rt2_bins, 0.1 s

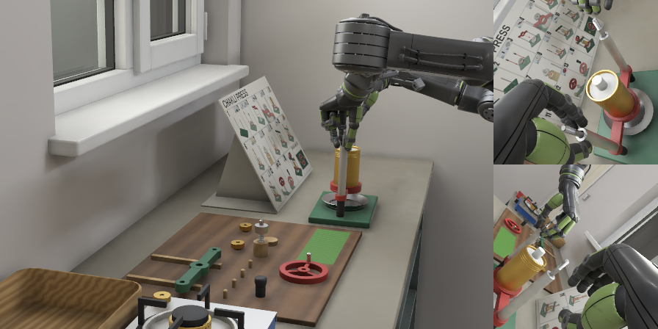R 549 -79 206, 11 58 -81, -15 81 56, 30, tips 15 25 124, 21 70 125, 4 70 125, -12 70 122, -28 72 109. L 456 130 191, 1 0 -100, -87 49 -1, 16, tips 16 -30 125, 24 -60 126, 7 -62 126, -10 -43 56, -22 -42 51. Base. Camera -394 1657 588, 57 -78 -25, -80 -60 2

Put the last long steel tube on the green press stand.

0 128 128 128 128 128 128 175 128 128 128 128 128 128 128 128 128 128 128 128 128 128 128 131 135 138 128 128 130 117 128 132 128 128 124 128 128 124 128 128 128 129 128 128 129 128 128 128
